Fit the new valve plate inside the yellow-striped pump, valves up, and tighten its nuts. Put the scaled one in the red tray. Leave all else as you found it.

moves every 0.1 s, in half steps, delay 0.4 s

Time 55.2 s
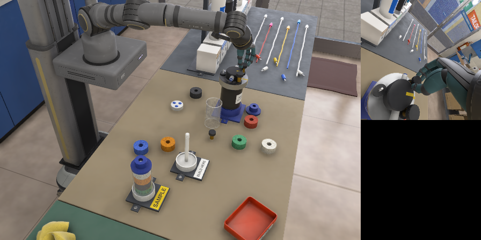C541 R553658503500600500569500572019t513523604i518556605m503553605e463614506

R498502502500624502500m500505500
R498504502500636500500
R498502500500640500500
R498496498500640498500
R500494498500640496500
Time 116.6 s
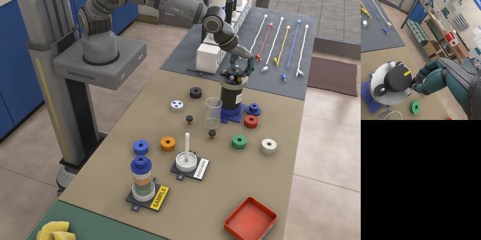C541 R548658490498600499600502502017t512524604i517554605m503554605e448595509

R500500500502470500500
hold
hold
Rt498515495m500496498
hold
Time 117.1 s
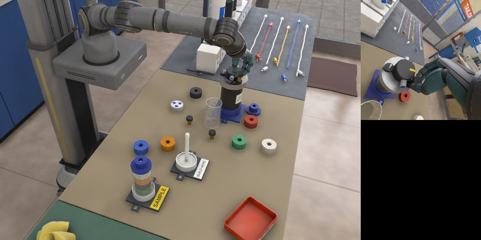C541 R548658489500600499577500564017t514523604i518554605m504552605e457614501

Rt499508498i500497499m500498499
Rt501500500i500499500m500499500
R500500500502504500500t501499500i500501500m500501500
R500500500502506500500t500498500i500502500m500502500
R500500500500520500500t500498500i500503500m500503500
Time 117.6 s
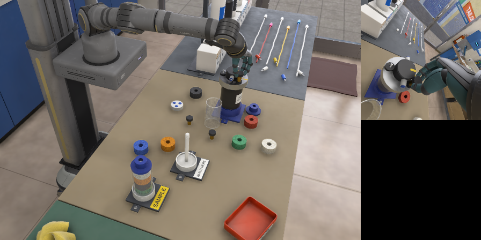C541 R548658489500600500575500566017t514524604i518554605m503553605e458616501

R500500500500540500500t500498500i500503500m500503500
R500498500500570500500t499495500i500504500m500507500
R498500500500600500500t499496500e438406515
R498502502500624502500t499498500
R498504502500636502500i500502501
R498502502500638500500
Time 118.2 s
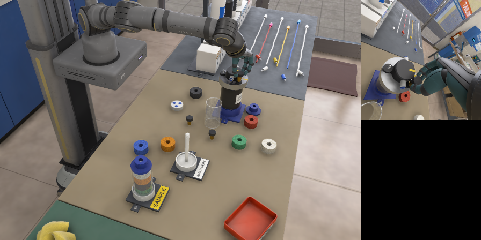C541 R548658489500600500582500558024t514520605i518557605m503556605e455613500

R498496498498640498500
R500492496498640496500
R504492500496642496500e564504594
R506494503496642498500e575536569
R504494498496642500500
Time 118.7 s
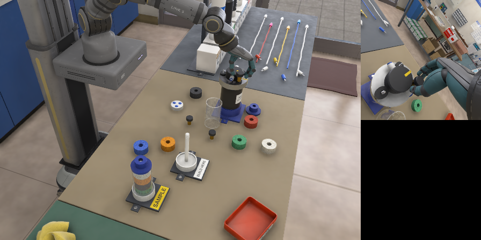C541 R548659490497600500597503478032t513517605i518561606m503562605e449592513

R502496500496632502500
R502498502496612502500
R500502504498580502500
R500502504498544502500
R498502502500518502500
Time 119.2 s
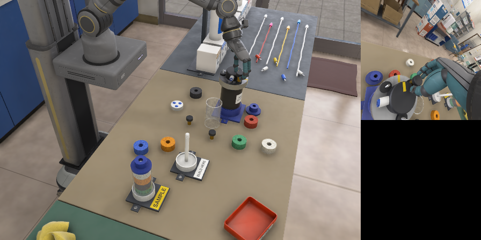C541 R548658489500600502532502405032t513517605i518562606m503562605e462593531

hold
hold
hold
Rt500503500i500496500m500497500
R500498500500498500500t500506500i500493500m500495500
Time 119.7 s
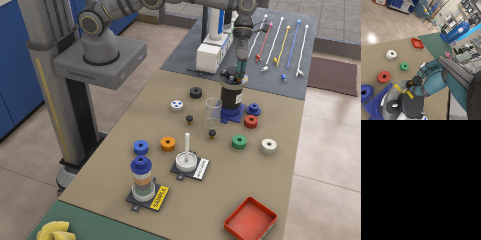C541 R548658490500600500478500402032t513517605i518562606m503562605e475608534

Rm500495500
Rt500505500i500493500m500495500
R498500500500496500500t500504500i500498499m500495500
R498500500500494500500t500504500m500495500
R500500500500486500500t499500500i500495499m500499500
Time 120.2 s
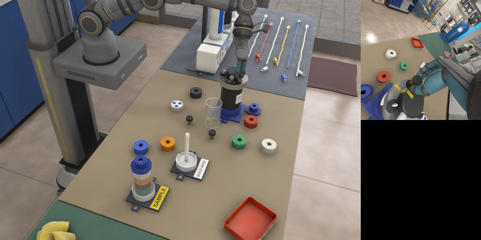C541 R548658490500600500478500402025t513520605i518557606m503558605e475609534

R500500500500472500500t500505498i499491498m500498499
R500500498500440500500t500511496i499488497m500497498
R500500500502410500500t501514496i499488497m500496498
R498498502502388500500t501514496
R498498502502380498500t502514496i500489497
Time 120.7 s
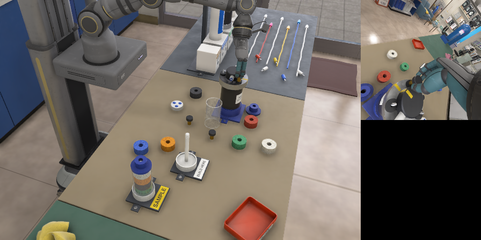C541 R548658489500600500483500401020t513523605i518556606m503555606e474607534

R498500502502376498500t502515496
R498500502500376498500t502514496i499488496e433472430
R498500500500376500500
R500502500500376500500
R500500500502376500500
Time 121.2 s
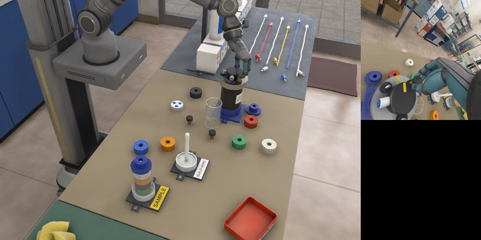C541 R548658490499600500549501413017t513524604i518554606m503554605e461592531

R500498498502376498500
R500498498504376498500
R500498498504378496500
R500498498504390498500
R500500498504410498500
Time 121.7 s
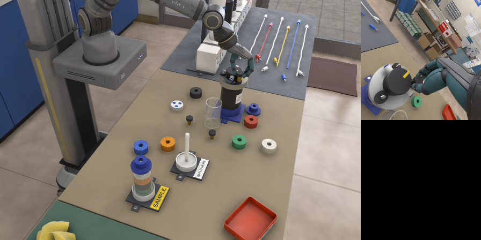C541 R548658490498600499599502485017t512524604i517554606m503554605e449591514

R498500498502442500500
R498500498502470500500
hold
Rt499516495
Rt499514496i500490497m501499500
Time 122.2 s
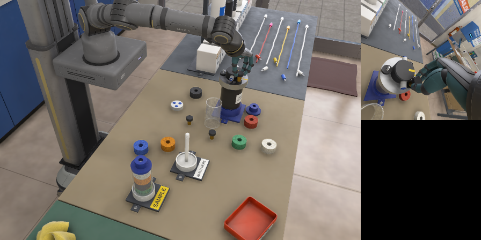C541 R548658490500600499581500559017t514523605i517553606m503553605e454611500

Rt498511497i500492498m501500500
R500500500t500506499i500496499
R500500500500502500500t501500500i499500500m499499500
R500500500500504500500t501499500i499501500m499500500
R500500500500506500500t501499500i500501500m499501500
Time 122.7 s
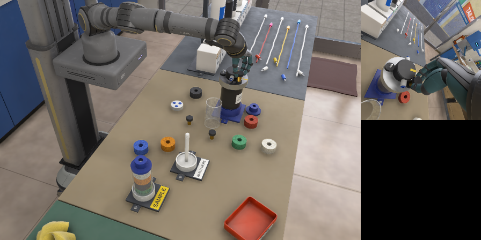C541 R548658490500600500575500566018t514523604i518554606m503553605e458616501

R500500500500518500500t500498500i500502500m500502500
R500500498500540500500t500497500i500503500m500503500
R498500500500570500500t500494500i500507500m500506500e441436489
R498500500500600500500t500495500m500506500
R498500502500622500500t499498500i500504499
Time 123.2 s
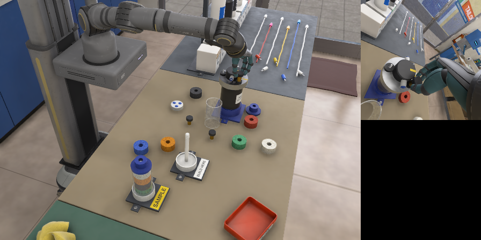C541 R548658490500600500577500564021t514521605i517555606m503554605e458615501

R498502502500634500500i500501499m501502500
R500502502500640500500
R500498500500642498500
R502492498498642496500t500501500
R504490498498642496500
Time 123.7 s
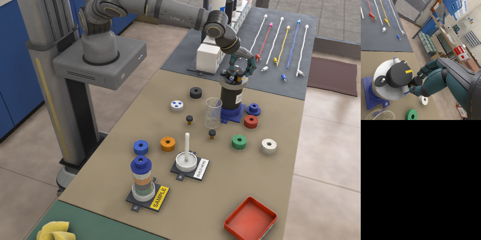C541 R548658490499600499600501508033t513516605i517562606m503561605e448601503

R506490503496642498500t506501500
R506494505496642500500t509500500
R504498502496632502500t502500500
R502498502496612502500
R499500506498580502500
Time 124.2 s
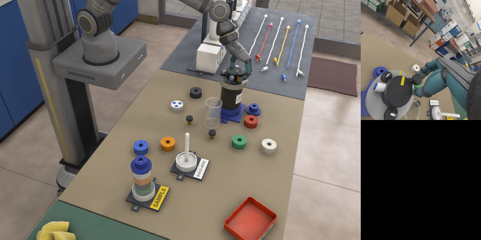C541 R547658489500600502559502420032t509517605i517562605m504561605e456589527

hold
R498500502500518500500
hold
hold
R500500500
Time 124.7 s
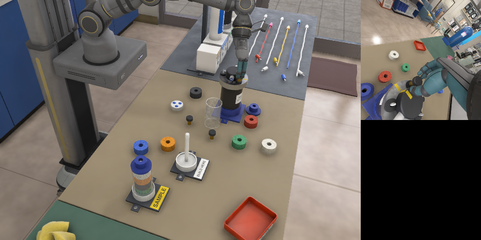C541 R548658489500600500482500402032t513517605i517562605m504561605e473605534

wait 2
Rt500505500i500496500m500495500
R498500498500498500500
Rt500505500i501496500
Rt499505500i501496500m500495500
R500498500500496500500t499504500i500496500m500495500
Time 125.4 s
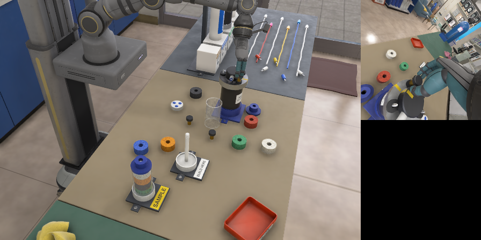C541 R548658490500600500478500403032t513517605i517562605m504561605e475608534

R500498500500494500500t500504500i500496500m500495500
R500500500500486500500t500502499i500499499m500499499
R500500500500472500500t501508498i500496499m500498499e477462493
R500500500500442500500t501513496i499492498m500496498
R500498498500410500500t501514496i499491498m500495498
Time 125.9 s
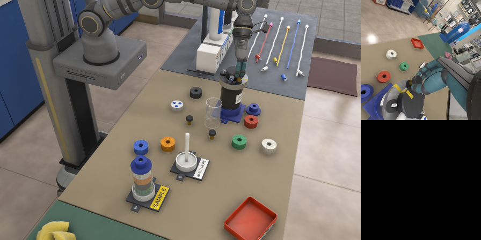C541 R548658489500600500479500402020t513523605i518556605m504555606e474608534

R498498500500388500500t501513496m500495498
R498500500502378500500t500510497i500494498
R498500500502376500500t500512497
R498500500502376500500t500513496i500492498
R500500500500376500500t500514496i500491498m501495499
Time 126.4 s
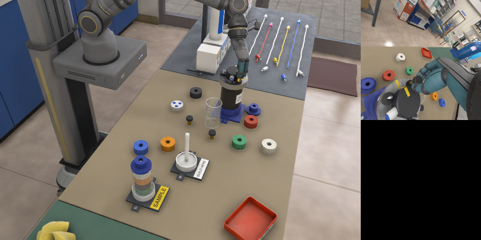C541 R548658489500600500516500401018t513524604i517555605m503554605e468598533

R500500500500378498500m501494498e448524390
R500500500502378498500
R500498498502376498500
R502498498504376498500
R500498498504378498500
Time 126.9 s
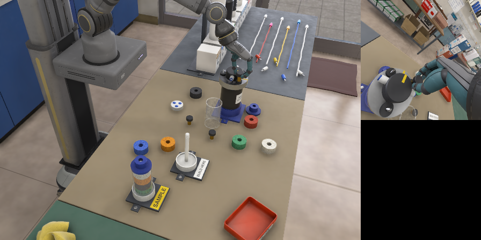C541 R548658490498600500587501451017t513525604i518555605m503555605e453588524

R500498498504390498500
R500500498504408498500
R500500500504440500500
hold
Rt500516495m500496499
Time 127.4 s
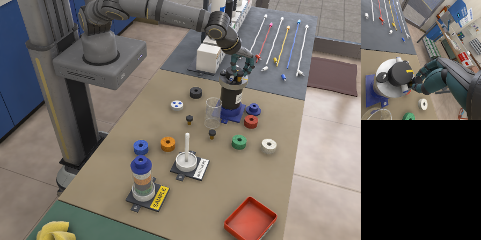C541 R548658490499600499593501537017t512524605i518554605m504554605e449603502

hold
hold
Rt500512496i499495498m500497498
R500500500500504500500t500504499i500498499m500499499
R500500500500506500500t500499500i500501500m500501500
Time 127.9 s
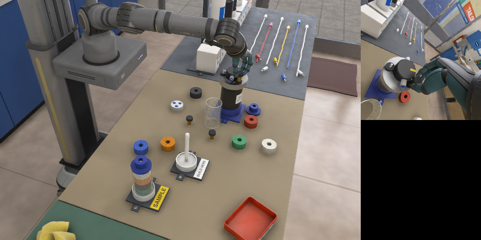C541 R548658489500600500575500566017t514524605i518554605m504553605e458616501

R500500500502512500500t500499500i500501500m500502500
R500500500502528500500t500498500i500502500m500502500
R500500500502552500500t500498500i500503500m500503500
R500500500500586502500t500495500i500506500m500506500
R498502502500614502500m500506500
R498502502500632502500
R496502502500638500500t499499500
